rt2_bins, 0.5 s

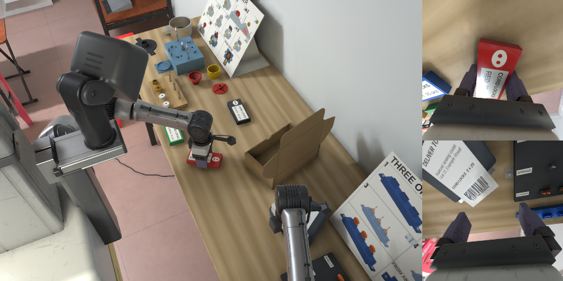R 516 -29 123, 0 0 -100, 0 -100 0, 94. L 431 388 20, 0 0 -100, -59 -81 0, 55. Base. Camera 198 -435 1116, 20 62 -76, 92 -38 -7

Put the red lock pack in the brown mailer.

0 128 128 128 128 128 128 0 140 123 175 128 128 139 133 128 128 128
